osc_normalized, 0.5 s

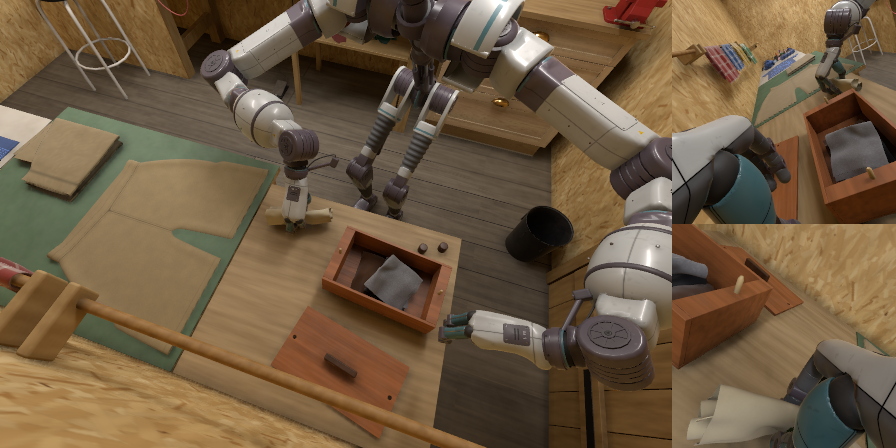R 644 2 831, -4 -1 -100, 93 37 -4, 5, tips 21 38 152, 30 61 154, 6 66 153. L 709 520 988, 6 -16 -99, -39 90 -17, 44, tips 21 -26 153, 30 -90 155, 6 -90 154. Camera 974 356 1690, -40 -27 -88, -59 81 2

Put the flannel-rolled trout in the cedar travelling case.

[0.030, 0.011, 0.189, -0.039, -0.025, -0.066, 1.00, 0.000, 0.000, 0.000, 0.000, 0.000, 0.000, 0.000, 0.000, 0.000, 0.000, 0.000, 0.000, 0.000, 0.000, 0.000, 0.26, 0.000, 0.000, 0.000, 0.000, 0.000, 0.000, 0.000, 0.000, 0.000]
